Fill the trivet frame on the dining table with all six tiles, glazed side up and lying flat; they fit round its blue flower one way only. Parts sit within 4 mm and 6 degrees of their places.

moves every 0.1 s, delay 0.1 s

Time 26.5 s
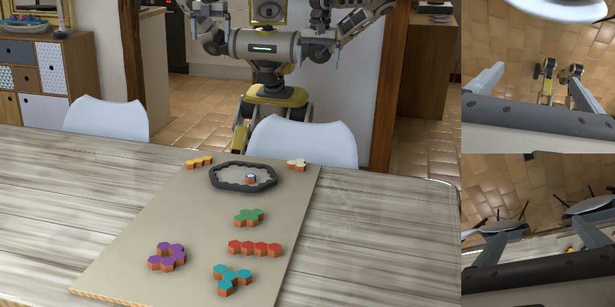C525 R483585680500600500593500464110e452543744 L573604656500600500406500535110e633555696

hold
R498501501500503500500
R494503503500508500500
R486506506500517500500e488504508
R477509510500527500500e482506512
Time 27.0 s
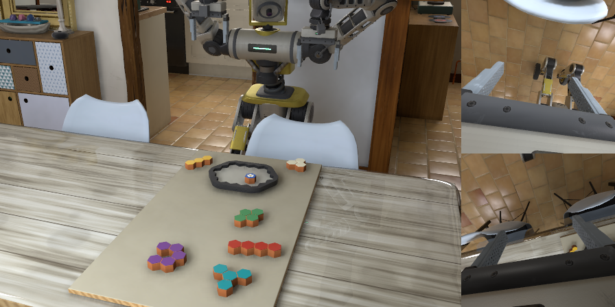C525 R482586681500600500590500456110e451543745 L573604656500600500406500535110e633555696

R471511512500534500500e477509515
R469512514500539500500e473513516
R467514514500541500500e474515517
R466514514500541500500e475517517
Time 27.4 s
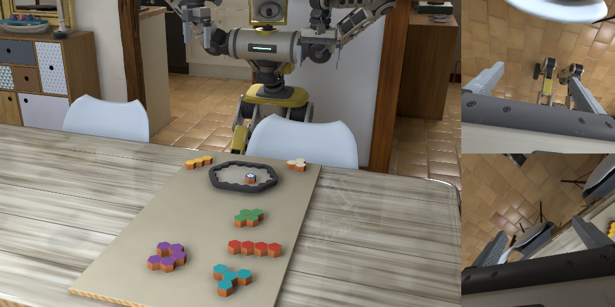C525 R467592687500600500549500413110e439549753 L573604656500600500406500535110e633555696

R467513515500541500500e474520516
R467514515501541500500e478518517
R467514514500541500500e480519517
R467513514500541500500e481520518
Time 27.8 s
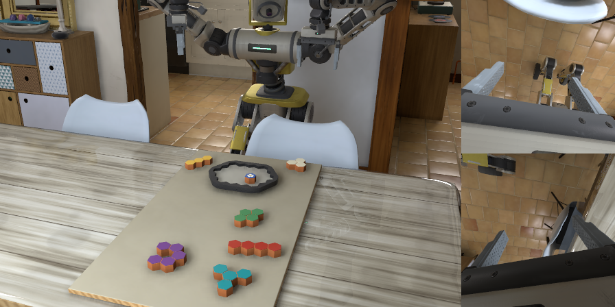C525 R453598694500600500489500401110e428557761 L573604656500600500406500535110e633555696

R466514514500541500500e482522517
R466514514501541501500e485520518
R467514515501541500500e486521516
R467513515500541500500e487521517
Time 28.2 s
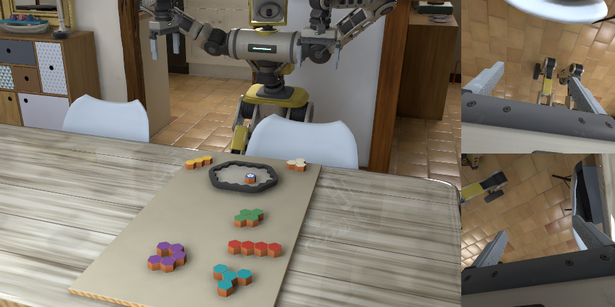C525 R440603699500600500439500420110e423564766 L573604657500600500406500535110e633555696

R467514514500541501500e488522516
R467513514500541501500e489523515
R467513514500541500500
R467514514500541500500
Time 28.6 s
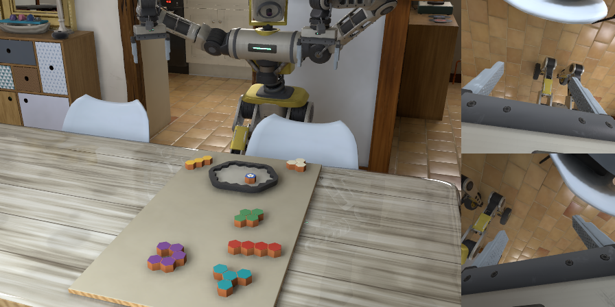C525 R424609707500600500402500478110e417576775 L573604656500600500406500535110e633554696

R467514514500541500500e494521513
R467513515501541500500
R468513514501539500500
R470512513500536501500
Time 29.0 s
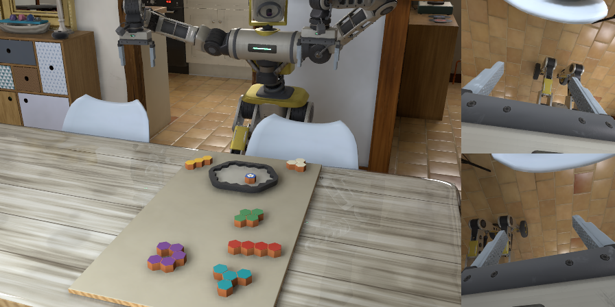C525 R410615713501600500408501538110e415585781 L573604657500600500406500535110e633555696

R477510510500529501500
R485507507500519500500
R492504503500510500500
R497501501
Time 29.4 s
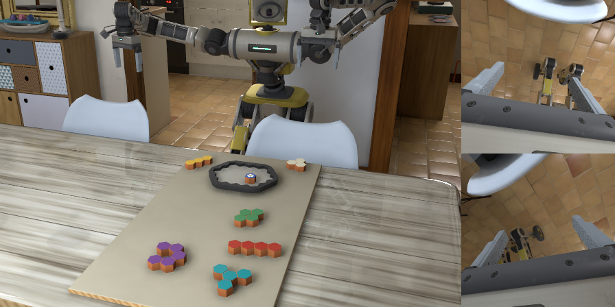C525 R402618716501600500424501564110e414588783 L573604656500600500406500535110e633555696

hold
hold
hold
B501500501
R500500500 B504500507
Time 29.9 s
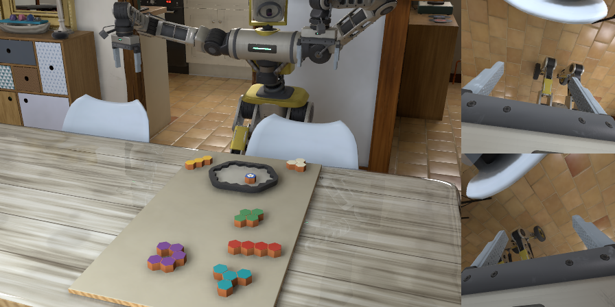C525 R402619716500600500424500565110e414588783 L573604657500600500406500535110e633555696

B509500518
B516500531
R500500498 B522501543
L501501499 B528502553
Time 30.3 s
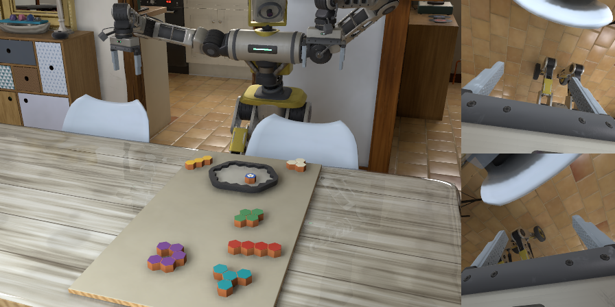C525 R404619698500600499419500559110e411588766 L580604654500600500404500527110e637555698

R501500499 B532502561
R501500499 L501500500 B535502568
B538502573
B540503577
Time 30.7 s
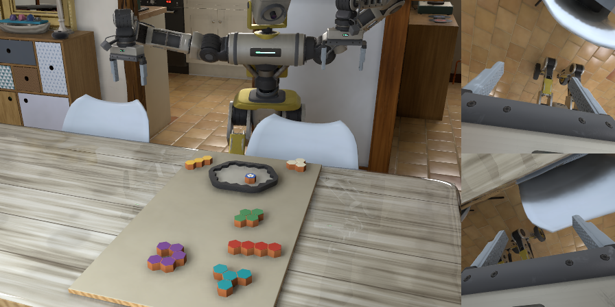C525 R414619663500600500410500544110e409588736 L595604649500600500401500510110e642555702

B540503577
B539503576
B537503572
B534502567
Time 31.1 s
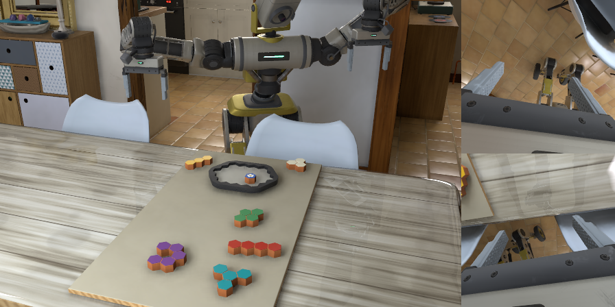C525 R436619619500600500402500522110e414588689 L615604648500600500401500487110e649555710

B530502559
B526501551
B521501540
R499500501 B515500529
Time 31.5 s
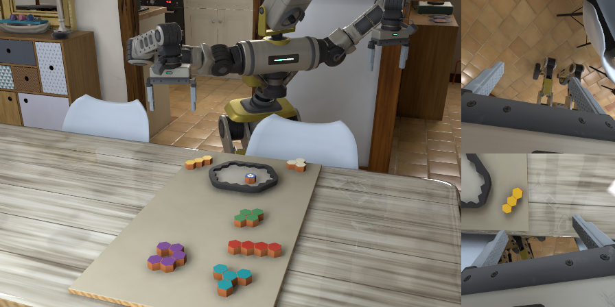C525 R459619591500600500400500505110e426588654 L630604650500600500405500470110e653555717

L499500500 B508500517
R498500501
R499500501 B501500501
B501500501
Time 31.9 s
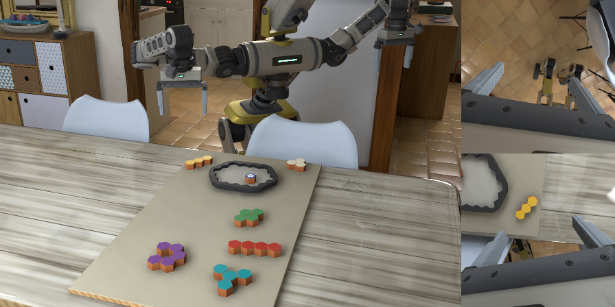C525 R465619585500600500400500501110e431588643 L634604651500600500406500466110e654555720

L500500499 B502500504
B503500506
B504500508
B505500509
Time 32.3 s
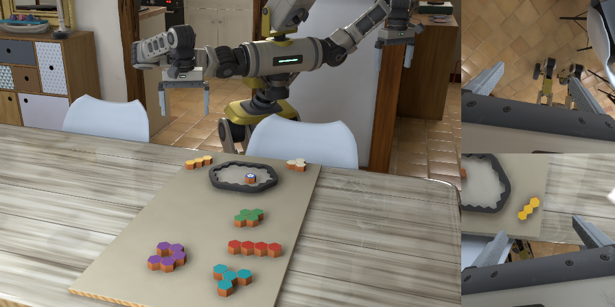C525 R467619583500600500400500499110e432588642 L635604651500600500406500465110e654555720

B506500510
B506500511
B506500512
B507500513
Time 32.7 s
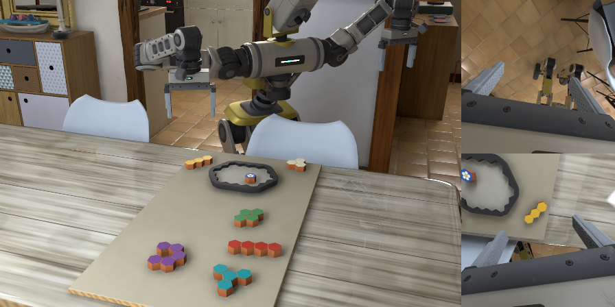C525 R473619578500600500400500496110e435588635 L638604652500600500408500462110e655555721

B508500514
B508500515
B508500516
B508500517
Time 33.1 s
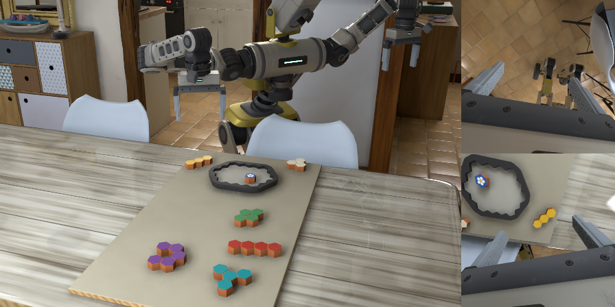C525 R480619572500600500400500491110e440588627 L642604653500600500409500457110e656555723

B509500517
B509500517
B509500518
B509501518
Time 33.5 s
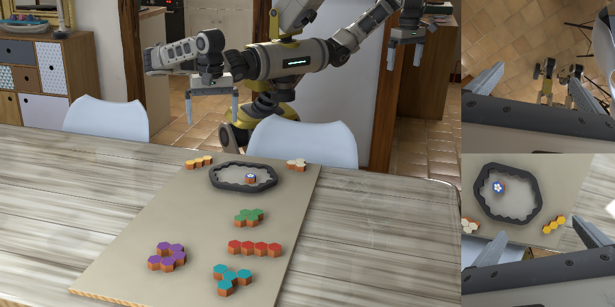C525 R489619565500600500401500486110e446588618 L646604654500600500412500453110e656555726

B509501518
B509500517
B509500517
B509500516
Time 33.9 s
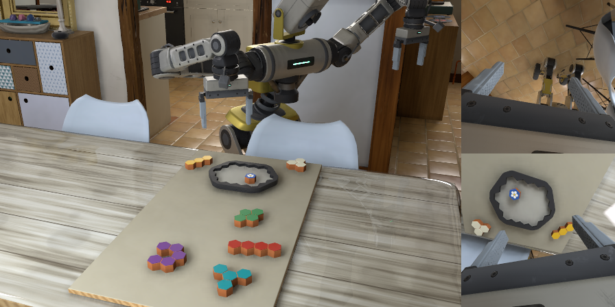C525 R498619559500600500402500481110e453588609 L650604656500600500415500448110e657555728

B508500516
B508500516
B508500515
B507500513
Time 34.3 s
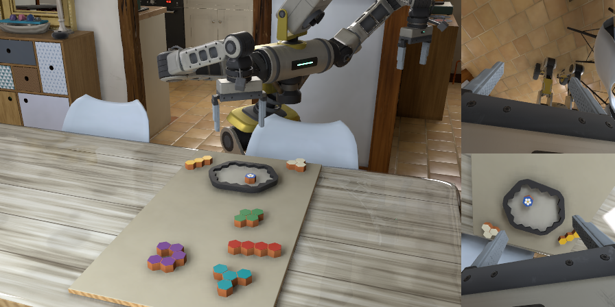C525 R506619554500600500403500476110e457588604 L654604658500600500417500445110e657555730

B506500512
B506500511
B505500510
B505500509
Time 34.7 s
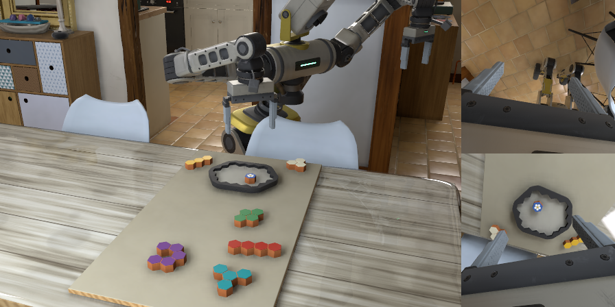C525 R512619550500600500404500473110e463588598 L656604660500600500419500442110e657555731

B504500508
B503500506
B502500504
B501500503
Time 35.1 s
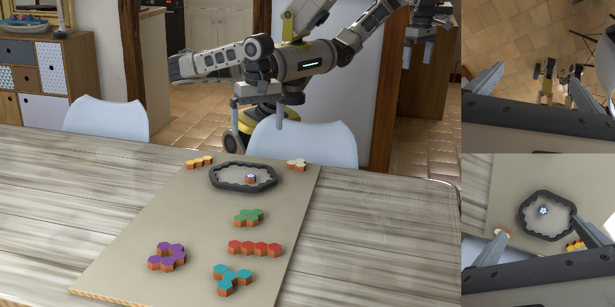C525 R516619548500600500404500471110e466588594 L658604661500600500420500440110e657555733

hold
hold
hold
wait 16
R499504495500505500465
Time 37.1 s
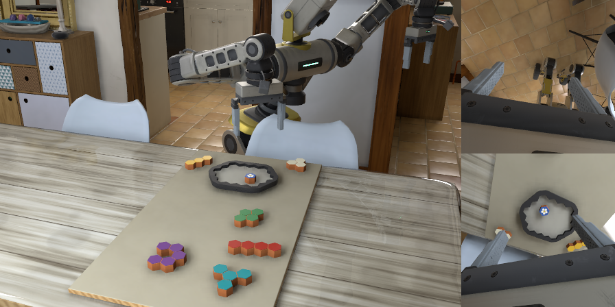C525 R517619548500600500404500471110e466588594 L658604661500600500420500440110e657555733

R498508487500511500500
R496515476500521500500
R495522466500530500500
R493527459500537500500
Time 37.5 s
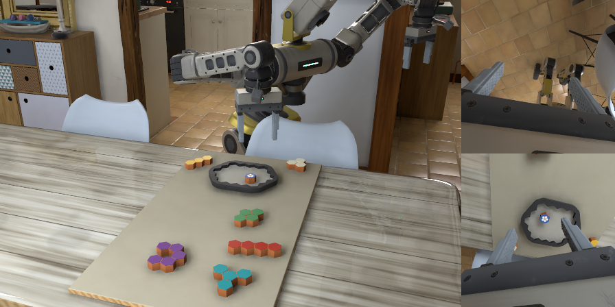C525 R516623540500600500400500493075e468588592 L658604661500600500420500440110e657555733

R493529455500540500500
R493530454499541500500e526503481
R493530455499541501500
R493530457499538500500
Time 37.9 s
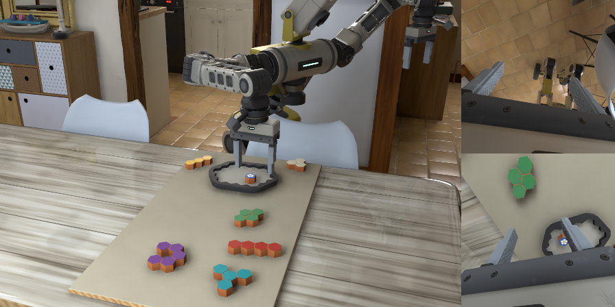C525 R512638519500600501418500557075e481588584 L658604661500600500420500440110e657555733

R494528461499534500500
R495524472499525500500
R498519482499516500500
R499512491499508500500
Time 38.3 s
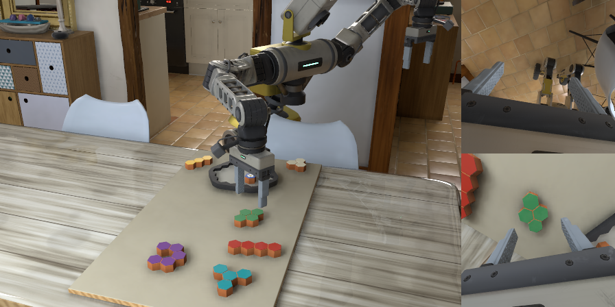C525 R510647507500600500444500583075e492591578 L658604661500600500420500440110e657555733

R500507497
hold
hold
R500500500
hold
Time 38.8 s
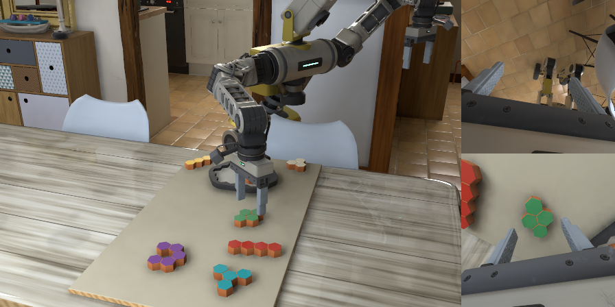C525 R510650506500600500447500585075e495593577 L658604661500600500420500440110e657555733

R500501500
R500505499
R499509499
R499513499
R499514500
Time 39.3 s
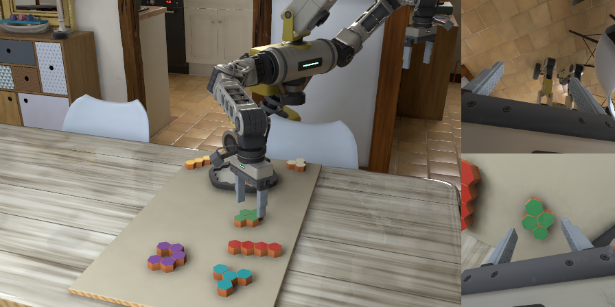C525 R510653506500600500447500585075e495594576 L658604661500600500420500440110e657555733

R500512500
R501509500
hold
R500501500
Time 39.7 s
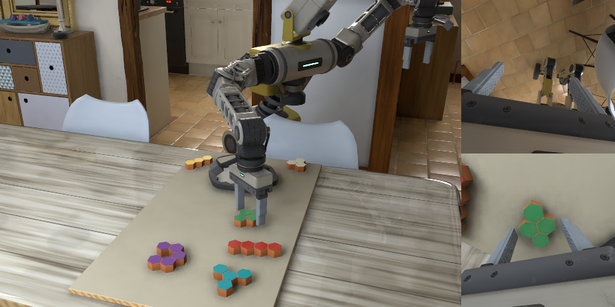C525 R509657506500600500447500585075e495596576 L658604661500600500420500440110e657555733

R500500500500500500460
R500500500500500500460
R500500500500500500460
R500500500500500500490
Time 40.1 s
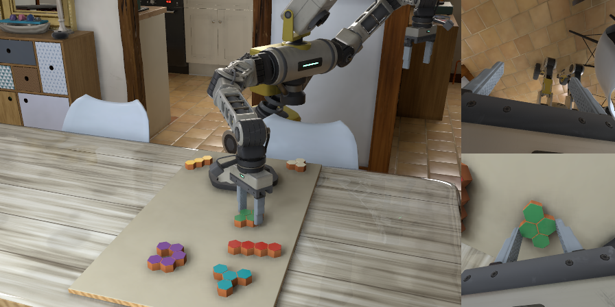C525 R510657506500600500447500585056e496596576 L658604661500600500420500440110e657555733

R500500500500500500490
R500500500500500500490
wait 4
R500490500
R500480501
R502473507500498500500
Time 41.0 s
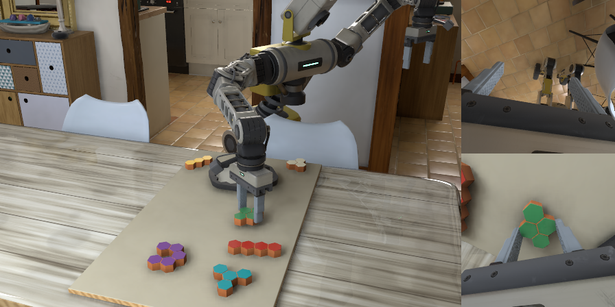C525 R510653506500600500447500585057e495594576 L658604661500600500420500440110e657555733

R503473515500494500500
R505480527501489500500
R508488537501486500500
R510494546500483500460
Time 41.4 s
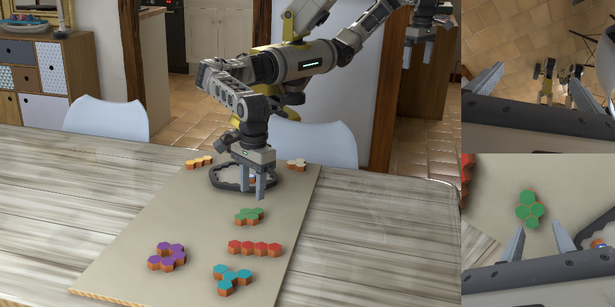C525 R512645516500600500435500576046e482590582 L658604661500600500420500440110e657555733

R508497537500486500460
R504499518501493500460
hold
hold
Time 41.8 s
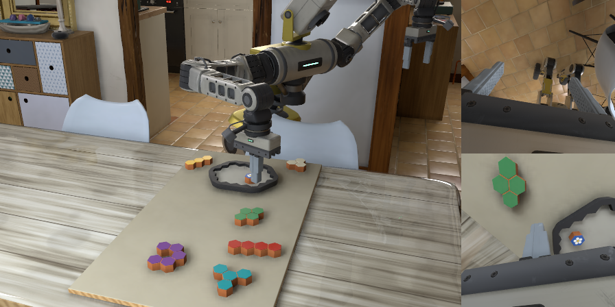C525 R514644526500600499426500567000e475591587 L658604661500600500420500440110e657555733

hold
R499501495500502500540
R497503489500504500540
R495507480500508500540
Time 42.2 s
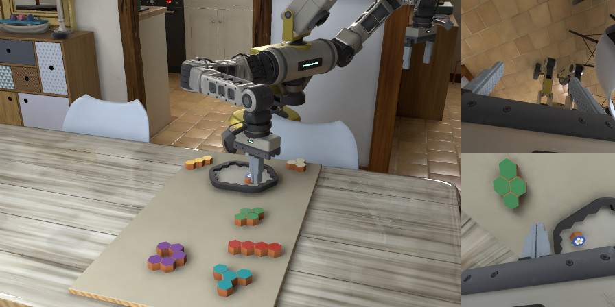C525 R514644525500600500427500569015e475591586 L658604661500600500420500440110e657555733

R494510472500512500540
R493511468500514500535
R493510468499514500500
R494508476499510500500
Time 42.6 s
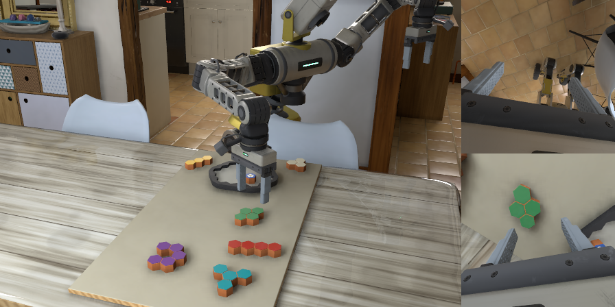C525 R511649511500600500443500582075e488591579 L658604661500600500420500440110e657555733

R497506485500506500500
R498504493
hold
R500500500499500500500
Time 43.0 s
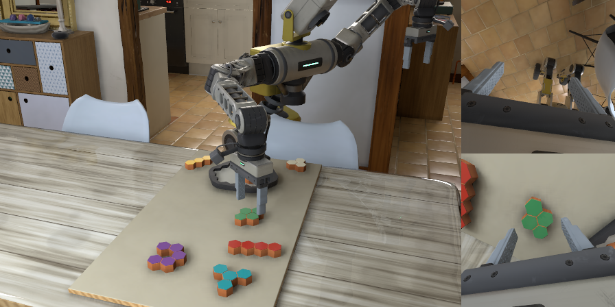C525 R510651507500600500447500585075e494593577 L658604661500600500420500440110e657555733

hold
hold
hold
R500505500
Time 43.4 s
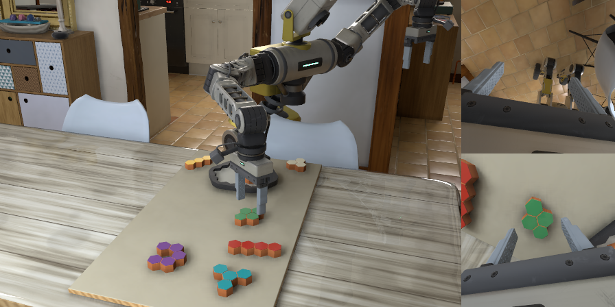C525 R510650507500600500447500585075e493593577 L658604661500600500420500440110e657555733

R500509500
R500513500
R500513500
R500511500
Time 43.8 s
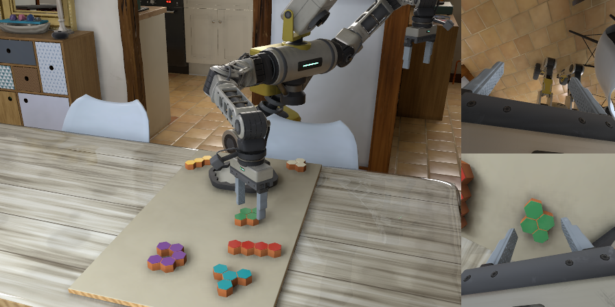C525 R510655507500600500447500585075e493594577 L658604661500600500420500440110e657555733

R500508500
hold
hold
R500500500500500500460
